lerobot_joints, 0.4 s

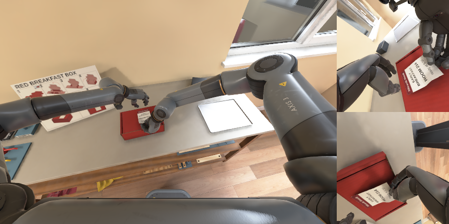R joints 90 31 -112 88 -71 24 22, 492 124 106, 52 71 -48, -56 -14 -82, 0, tips 17 45 121, 24 56 124, 6 56 124, -13 52 121. L joints 57 69 -74 107 80 -31 -17, 599 162 137, 18 3 -98, -43 90 -5, 30, tips 17 -24 124, 26 -70 125, 6 -71 125, -15 -70 121. Torso joints 721. Base. Head 0 52. Camera 126 0 669, 62 0 -79, 0 -100 0
{"right_j1.pos": 90.4, "right_j2.pos": 30.9, "right_j3.pos": -111.8, "right_j4.pos": 88.1, "right_j5.pos": -71.2, "right_j6.pos": 23.5, "right_j7.pos": 22.5, "right_grip.pos": 0, "right_thumb_x.pos": 17.4, "right_thumb_y.pos": 45.3, "right_thumb_z.pos": 121.4, "right_index_x.pos": 24.3, "right_index_y.pos": 55.7, "right_index_z.pos": 123.9, "right_middle_x.pos": 5.6, "right_middle_y.pos": 55.5, "right_middle_z.pos": 123.9, "right_ring_x.pos": -13.0, "right_ring_y.pos": 51.8, "right_ring_z.pos": 121.1, "left_j1.pos": 56.8, "left_j2.pos": 69.1, "left_j3.pos": -73.7, "left_j4.pos": 107.0, "left_j5.pos": 80.2, "left_j6.pos": -31.1, "left_j7.pos": -17.4, "left_grip.pos": 31, "left_thumb_x.pos": 16.9, "left_thumb_y.pos": -23.7, "left_thumb_z.pos": 123.7, "left_index_x.pos": 25.6, "left_index_y.pos": -69.9, "left_index_z.pos": 124.9, "left_middle_x.pos": 5.6, "left_middle_y.pos": -70.5, "left_middle_z.pos": 124.7, "left_ring_x.pos": -14.7, "left_ring_y.pos": -70.2, "left_ring_z.pos": 120.9, "t1.pos": 721.0, "forward.pos": 0.0, "left.pos": 0.0, "turn_left.pos": 0.0, "pan.pos": -0.1, "tilt.pos": 52.0}

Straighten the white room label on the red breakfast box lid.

{"right_j1.pos": 89.2, "right_j2.pos": 31.2, "right_j3.pos": -111.1, "right_j4.pos": 87.6, "right_j5.pos": -70.5, "right_j6.pos": 23.7, "right_j7.pos": 21.0, "right_grip.pos": 0, "right_thumb_x.pos": 20.1, "right_thumb_y.pos": 52.0, "right_thumb_z.pos": 119.0, "right_index_x.pos": 23.3, "right_index_y.pos": 48.5, "right_index_z.pos": 120.9, "right_middle_x.pos": 5.6, "right_middle_y.pos": 52.7, "right_middle_z.pos": 122.6, "right_ring_x.pos": -13.1, "right_ring_y.pos": 51.8, "right_ring_z.pos": 121.1, "left_j1.pos": 53.7, "left_j2.pos": 68.4, "left_j3.pos": -75.0, "left_j4.pos": 108.8, "left_j5.pos": 72.7, "left_j6.pos": -28.7, "left_j7.pos": -12.3, "left_grip.pos": 31, "left_thumb_x.pos": 16.9, "left_thumb_y.pos": -23.8, "left_thumb_z.pos": 123.7, "left_index_x.pos": 25.7, "left_index_y.pos": -69.8, "left_index_z.pos": 124.9, "left_middle_x.pos": 5.6, "left_middle_y.pos": -69.9, "left_middle_z.pos": 124.3, "left_ring_x.pos": -14.4, "left_ring_y.pos": -69.7, "left_ring_z.pos": 120.8, "t1.pos": 721.1, "forward.pos": 0.0, "left.pos": 0.0, "turn_left.pos": 0.0, "pan.pos": -0.1, "tilt.pos": 52.0}
